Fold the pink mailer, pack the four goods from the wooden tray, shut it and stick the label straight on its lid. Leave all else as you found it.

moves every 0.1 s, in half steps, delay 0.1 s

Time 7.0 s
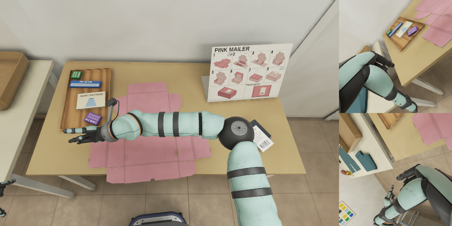C561 R431630316409458500458590494060t513489603i513587604m505537563e554621300 L378668267500600500509500400060t513511603i513412604m505463562e369628171

R645494726394602569500e556602489
R686552714394604564500
R713606682392604556500e553592474
R719640633391596551500e547586469
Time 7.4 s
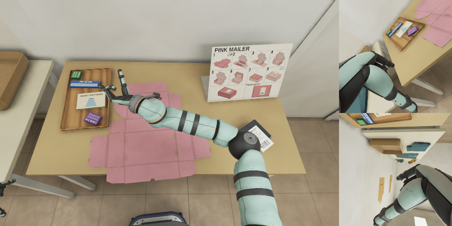C561 R467633366471463588411545489060t513489603i513587604m505537563e567641296 L379668267500600500509500400060t513511603i513412604m505463562e369628171

R709654581392586548500e540580464
R687652533396576550500e532572462
R655636497401564554500e525564462
R623614473409554558500e519558464
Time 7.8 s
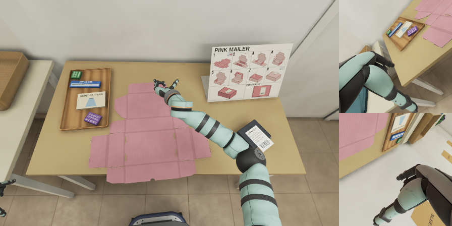C561 R511669381528541587404513524060t513489603i513587604m505537563e575656288 L379668267500600500509500400060t513511603i513412604m505463562e369628171

R594592459419544558500e514550465
R575570453429534556500e511544467
R559550452440526553500e511538470
R547538456451520548500e508532474
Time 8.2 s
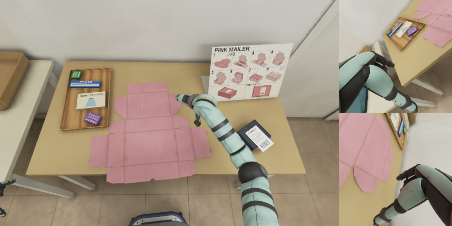C561 R530690370517591538414495550060t513489603i513587604m505537563e579666281 L378668267500600500509500400060t513511603i513412604m505463562e369628171

R538526463461516538500e506524478
R528516470472512530500e504518482
R518508477481508521500e503512488
R512504486488504511500e503506493
